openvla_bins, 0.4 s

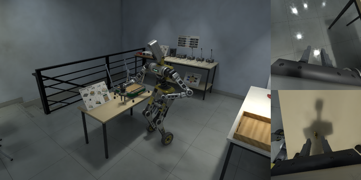R -171 143 2282, 0 92 40, -95 -12 28, 34. L 221 261 1905, -48 87 13, -44 -36 82, 34. Base. Camera 1720, 0 -92 -40

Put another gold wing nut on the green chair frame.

127 145 135 128 123 126 79 128 128 128 128 128 128 78 128 128 128
